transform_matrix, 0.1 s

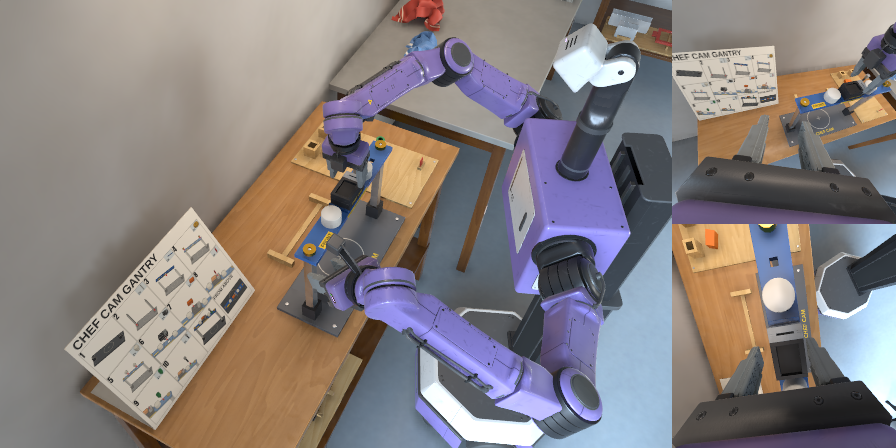R 529 -33 298, -7 -17 -98, -93 36 0, 61. L 546 319 406, 52 -57 -64, -74 -67 0, 42. Camera 488 899 1269, 5 -63 -78, -100 -9 1
right matrix: -0.358 -0.931 -0.067 0.529 -0.916 0.365 -0.169 -0.033 0.181 0.001 -0.983 0.298; gripper: 0.061
left matrix: 0.431 -0.741 0.516 0.546 -0.476 -0.672 -0.567 0.319 0.767 -0.001 -0.642 0.406; gripper: 0.042

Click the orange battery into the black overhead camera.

right matrix: -0.230 -0.971 -0.063 0.535 -0.938 0.239 -0.250 -0.089 0.258 0.002 -0.966 0.317
left matrix: 0.431 -0.741 0.515 0.546 -0.477 -0.672 -0.567 0.318 0.766 -0.001 -0.642 0.406
